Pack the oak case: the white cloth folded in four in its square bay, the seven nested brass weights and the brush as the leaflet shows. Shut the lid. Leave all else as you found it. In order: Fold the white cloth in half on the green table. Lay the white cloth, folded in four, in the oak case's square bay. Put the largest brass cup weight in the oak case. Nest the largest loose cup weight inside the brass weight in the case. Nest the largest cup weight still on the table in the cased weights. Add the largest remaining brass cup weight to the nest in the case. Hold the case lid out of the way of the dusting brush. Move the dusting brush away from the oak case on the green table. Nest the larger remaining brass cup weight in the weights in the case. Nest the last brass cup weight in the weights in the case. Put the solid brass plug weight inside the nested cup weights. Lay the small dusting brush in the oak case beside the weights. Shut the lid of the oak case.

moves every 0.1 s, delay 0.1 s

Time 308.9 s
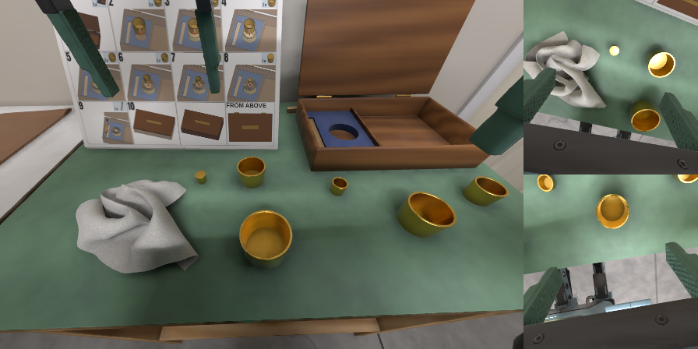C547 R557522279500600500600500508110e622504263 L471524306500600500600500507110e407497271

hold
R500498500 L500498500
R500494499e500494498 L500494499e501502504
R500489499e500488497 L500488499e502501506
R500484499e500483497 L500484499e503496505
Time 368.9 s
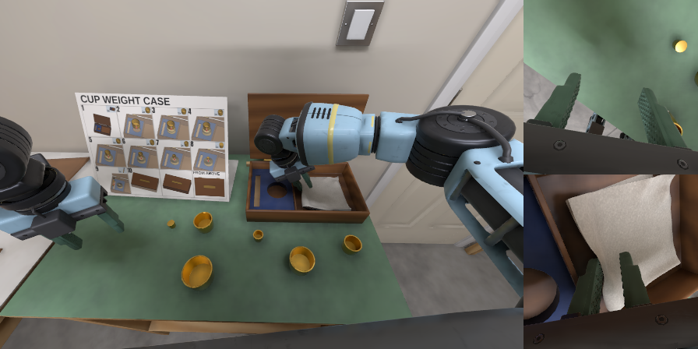C547 R533610341550586499586450497021e571544306 L422590291500600501589500545069e359537243

R492479498e492478500 L547510490500505500500
R495481497500500502500 L547510490500505500500
R499486496500501506500 L547510490500505500500e527497540
R503489495500502510500 L547510491500505499500e531496539
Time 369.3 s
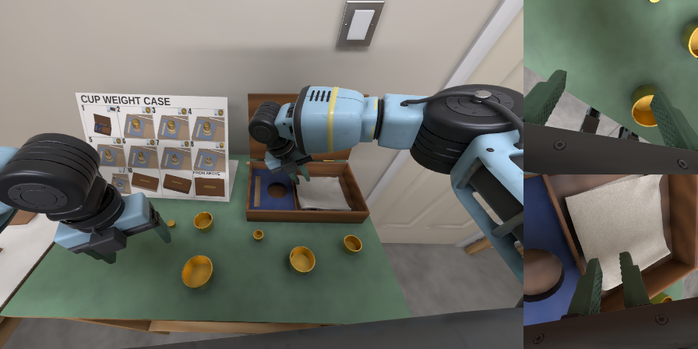C547 R530602340548588499587452497021e569537306 L442594286499600500593500538090e368536259

R506488492501502514500 L546510491500506499500
R509486489501502516500 L541509491500505500500
R511484488501503517500 L532506493500503500500
R513484487501503518500 L520504496500502499500
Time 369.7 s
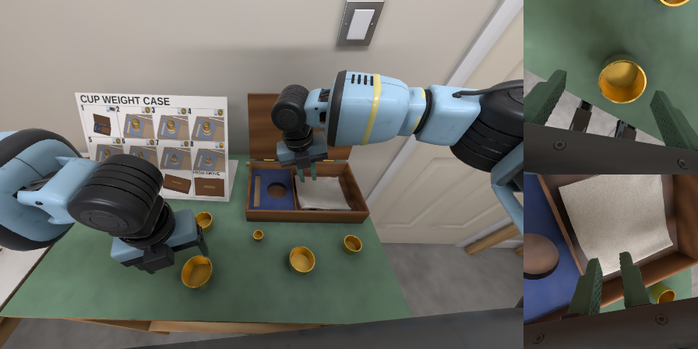C547 R533596336529596499596471494021e582534303 L460598282499600500595501531090e382536275

R515484487501502518500 L508502498
R520484486501503515500
R527485485500505511500e544498475 L500500500
R535488484500506507500e542497472
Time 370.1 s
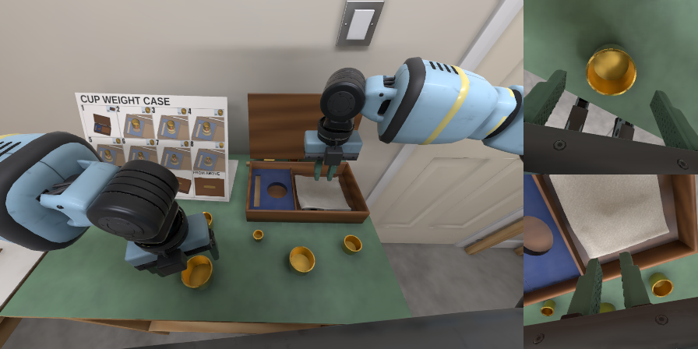C547 R541589330505600500599495488021e603534295 L464599281500600500596500529090e387536279

R542491483500507503500e541499469
R545492483500508501500e537500468
R546493483499508500500e534503467
R541493486499506500500e527501470
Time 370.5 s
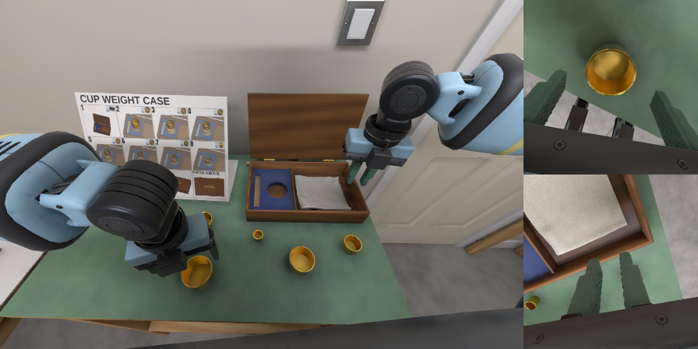C547 R559585323500600501597500478021e621533282 L464599281500600500596499529090e387536279

R532496488499504500500
R520498492500503499500
R509499497
hold
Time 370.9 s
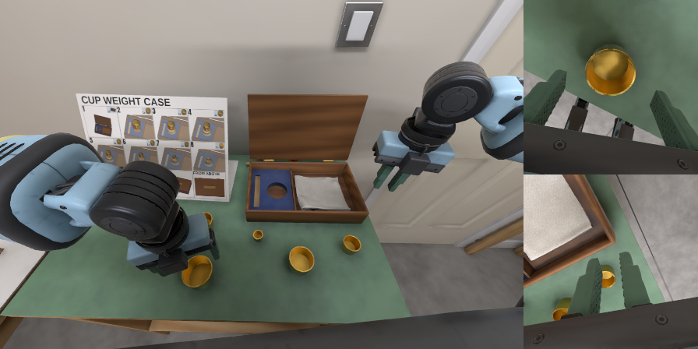C547 R571584318501600500596500472021e630535271 L464600282500600500596499529090e387537279

hold
hold
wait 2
L499500500
hold
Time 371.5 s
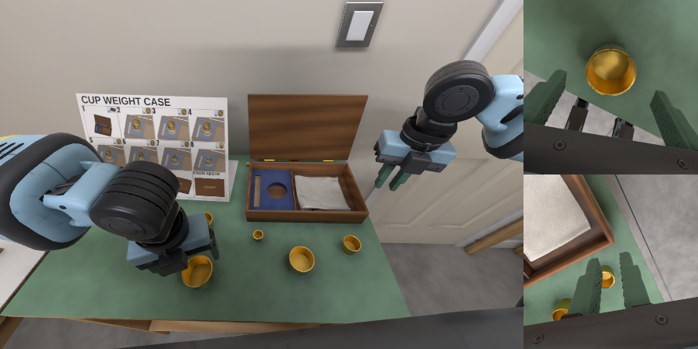C547 R571584319501600500596499472021e630535271 L464600282500600500596499529090e387537279

hold
hold
L501510500
L501519500
L501521500
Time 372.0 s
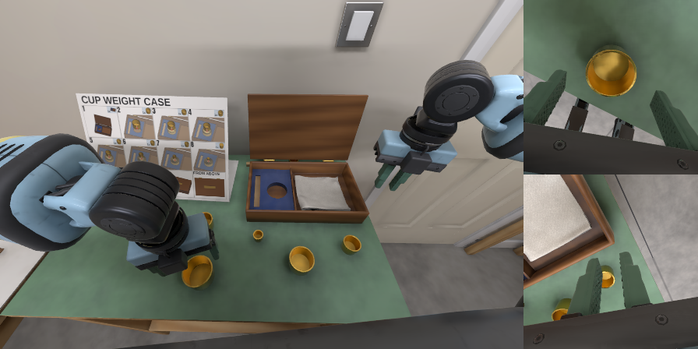C547 R571584319501600500596499472021e630535271 L464601282500600500596499529090e387538279

L500518500
L500517499
L500515500
L500509500
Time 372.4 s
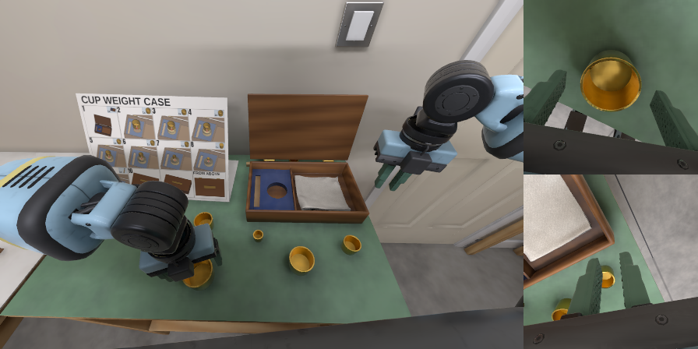C547 R571584319501600500596499472021e630535271 L464610281500600500596499529090e387543280

L500503500
hold
hold
L500500500500500501460
L500500500500500501460
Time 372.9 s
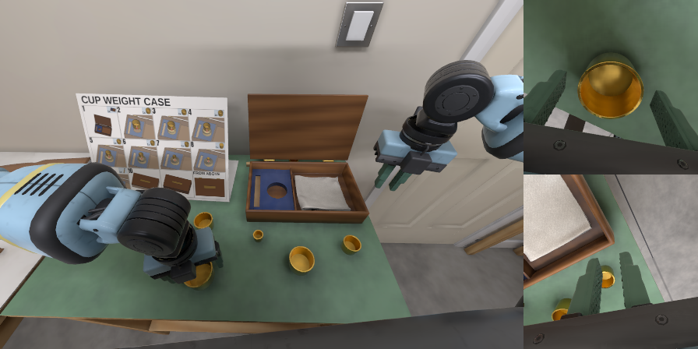C547 R571584319501600500596499472021e630535271 L464612281501600500596499529090e387545280

L500500500500500500460
L500500500500500499460
L500500500500500500490
L500500500500500500490
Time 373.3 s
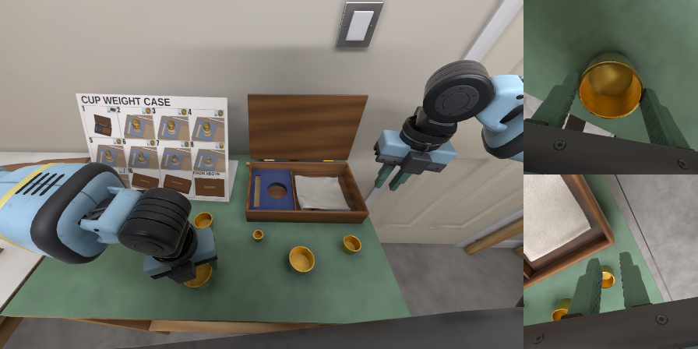C547 R571584319501600500596499472021e630535271 L464612281500600500596500529065e388545280

L500500500500500500490
hold
L500494500
L500483500
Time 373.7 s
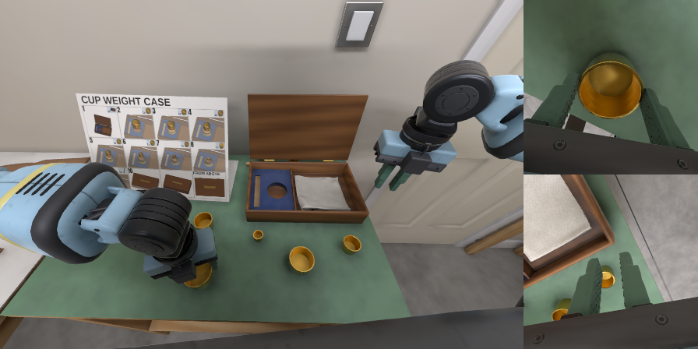C547 R571584319501600500596499472021e630535271 L464612281500600500596500529065e388545280

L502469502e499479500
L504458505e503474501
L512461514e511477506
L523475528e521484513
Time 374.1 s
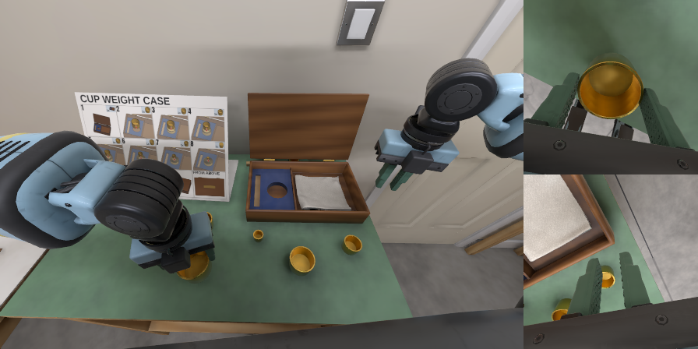C547 R571583318501600500596499472021e630535271 L465597283500600500596500529065e388537280

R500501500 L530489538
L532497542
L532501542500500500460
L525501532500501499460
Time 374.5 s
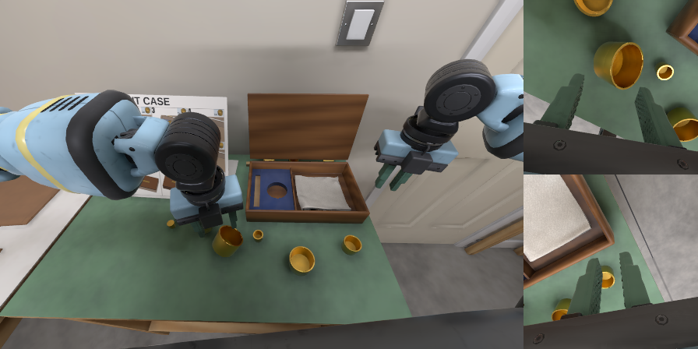C547 R571584318501600500596499472021e630535271 L478593299499600500596501529055e400533287

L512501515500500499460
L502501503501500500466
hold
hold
